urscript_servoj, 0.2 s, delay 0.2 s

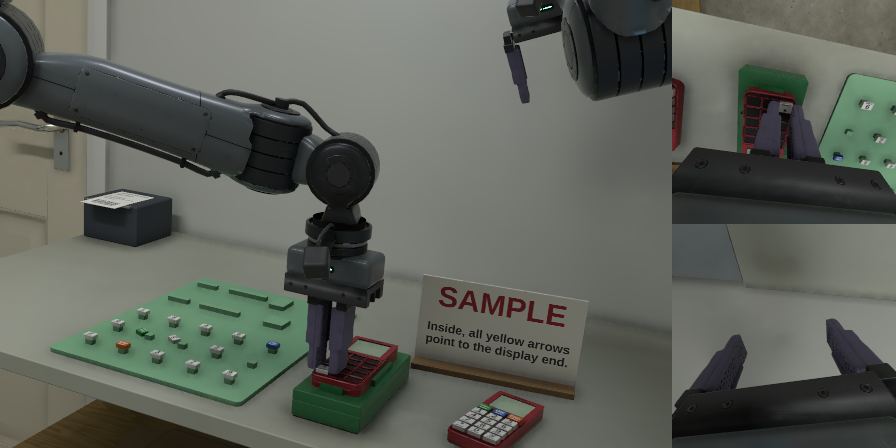R joints 30 8 -24 93 -13 -107 22, 595 -187 363, 30 -30 -91, -11 93 -34, 94. L joints -1 7 -54 87 -20 -80 74, 233 -31 61, 0 0 -100, 0 100 0, 14. Torso joints 786. Base. Camera -502 -337 406, 90 38 -24, 40 -91 8
servoj([0.5295, 0.1427, -0.4125, 1.6161, -0.2277, -1.8757, 0.3830]) # right
rq_move(0) # right
servoj([-0.0245, 0.1270, -0.9442, 1.5267, -0.3519, -1.4005, 1.2937]) # left
rq_move(217) # left
set_torso([0.786])
set_base([0.000, 0.000, 0.0000])

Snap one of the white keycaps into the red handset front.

servoj([0.5301, 0.1421, -0.4118, 1.6169, -0.2278, -1.8771, 0.3823]) # right
servoj([-0.0187, 0.1338, -0.9602, 1.5314, -0.3420, -1.4016, 1.3003]) # left
rq_move(176) # left
set_base([0.000, 0.000, -0.0002])
